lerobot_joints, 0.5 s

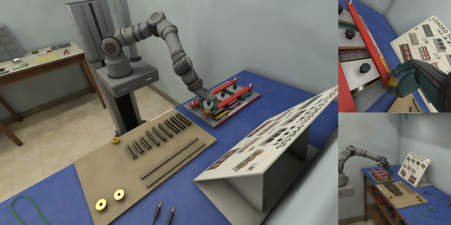R joints -60 71 -70 91 -75 -49 115, 591 160 840, 0 0 -100, 93 38 0, 19, tips 8 23 104, 20 51 105, 6 59 106. Torso joints 523. Base. Camera 941 -258 1288, -64 41 -64, 59 80 -9
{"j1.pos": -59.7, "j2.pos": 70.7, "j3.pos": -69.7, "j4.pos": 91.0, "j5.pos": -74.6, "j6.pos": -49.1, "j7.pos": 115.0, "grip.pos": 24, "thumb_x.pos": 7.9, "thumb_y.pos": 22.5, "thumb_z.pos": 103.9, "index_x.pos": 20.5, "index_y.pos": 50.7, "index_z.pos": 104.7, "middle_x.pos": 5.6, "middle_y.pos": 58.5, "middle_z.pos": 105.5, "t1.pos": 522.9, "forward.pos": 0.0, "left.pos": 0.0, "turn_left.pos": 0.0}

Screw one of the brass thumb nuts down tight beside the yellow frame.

{"j1.pos": -65.2, "j2.pos": 73.7, "j3.pos": -73.1, "j4.pos": 91.9, "j5.pos": -83.0, "j6.pos": -41.3, "j7.pos": 140.2, "grip.pos": 0, "thumb_x.pos": 15.2, "thumb_y.pos": 44.7, "thumb_z.pos": 97.6, "index_x.pos": 18.1, "index_y.pos": 41.6, "index_z.pos": 101.4, "middle_x.pos": 5.2, "middle_y.pos": 43.6, "middle_z.pos": 101.3, "t1.pos": 522.5, "forward.pos": 0.0, "left.pos": 0.1, "turn_left.pos": 0.0}
